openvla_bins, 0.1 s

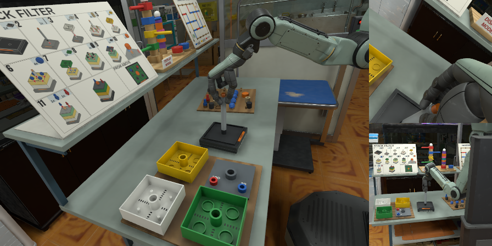R 143 -86 731, 18 87 46, -86 -9 50, 9, tips 20 42 148, 31 66 150, 8 74 150, -14 52 67. Base. Camera 494, -12 -86 -50

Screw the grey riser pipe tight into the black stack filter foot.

128 128 128 132 152 143 0 128 128 128 128 128 128 128 128 128 128 128 128 128 128 128
